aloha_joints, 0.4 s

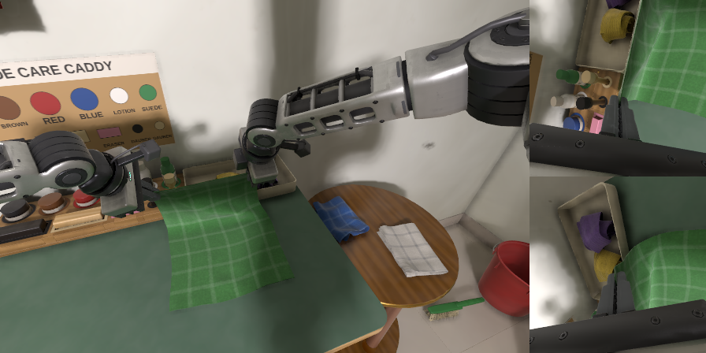R joints 106 17 -123 83 78 -48 -24, 600 -67 911, 52 8 -85, -84 -14 -53, 2. L joints 90 45 -100 100 65 -49 -21, 566 146 911, 55 -26 -80, -84 -14 -53, 2. Torso joints 378. Base. Head -10 37. Camera 126 -15 1265, 79 -14 -60, -17 -98 0
[1.567, 0.793, -1.741, 1.750, 1.131, -0.863, -0.368, 0.02, 1.854, 0.302, -2.145, 1.450, 1.369, -0.831, -0.421, 0.02, 0.378, 0.000, 0.000, 0.000, -0.175, 0.647]

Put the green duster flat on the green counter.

[1.581, 0.803, -1.734, 1.780, 1.134, -0.885, -0.354, 0.03, 1.888, 0.315, -2.155, 1.493, 1.377, -0.838, -0.404, 0.03, 0.378, 0.000, 0.000, 0.000, -0.175, 0.647]
